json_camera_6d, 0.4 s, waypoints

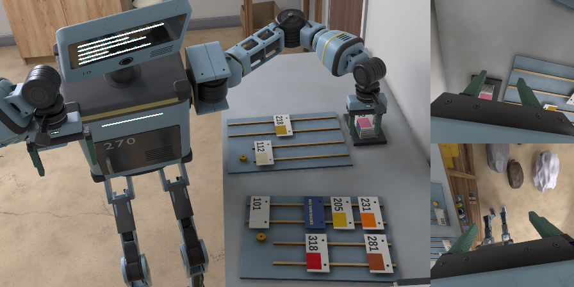R -341 48 1206, 9 80 59, -97 21 -14, 110. L 465 -42 1629, 9 80 60, -100 6 8, 66. Base. Camera 1088, -9 -80 -59
{"right": {"position": [-0.341, 0.048, 1.206], "rotation": [0.241, 0.561, -0.792, -0.966, 0.214, -0.143], "gripper": 0.110}, "left": {"position": [0.465, -0.042, 1.629], "rotation": [-0.025, 0.603, -0.797, -0.995, 0.060, 0.077], "gripper": 0.066}, "base": [0.000, 0.000, 0.000]}

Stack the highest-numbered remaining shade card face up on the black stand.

{"right": {"position": [-0.341, 0.048, 1.206], "rotation": [0.241, 0.562, -0.792, -0.966, 0.214, -0.143], "gripper": 0.110}, "left": {"position": [0.422, 0.061, 1.523], "rotation": [-0.049, 0.603, -0.796, -0.995, 0.043, 0.094], "gripper": 0.066}, "base": [0.000, 0.000, 0.000]}
